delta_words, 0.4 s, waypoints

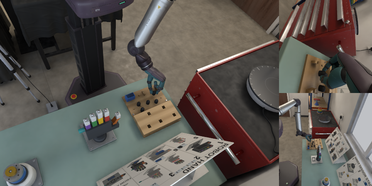R 162 799 524, -2 85 -52, 100 0 -4, 4, tips 15 32 124, 17 59 126, 7 44 68, -10 40 61, -21 39 55. Base. Camera 839, 9 84 54, 99 -11 0

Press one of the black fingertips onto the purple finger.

R left 57 up 68 near 30 cw 8 close 4t503516495i502485495m500500496r500501496l500501498
